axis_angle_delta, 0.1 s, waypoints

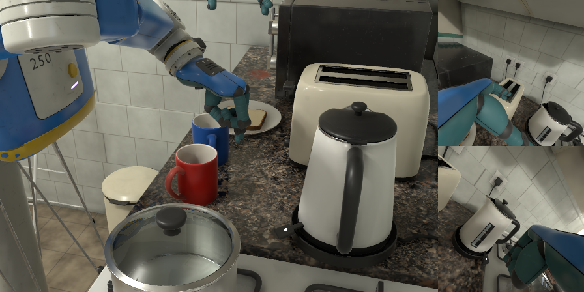R 507 -63 179, 27 -11 -96, 89 -36 29, 0, tips 21 44 80, 17 48 124, 6 43 74. L 453 137 343, 53 -61 -59, -68 -72 13, 96, tips 15 12 123, 21 -106 124, 4 -106 125. Camera 705 -756 561, -27 83 -49, 95 31 -1

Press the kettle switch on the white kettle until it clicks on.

done
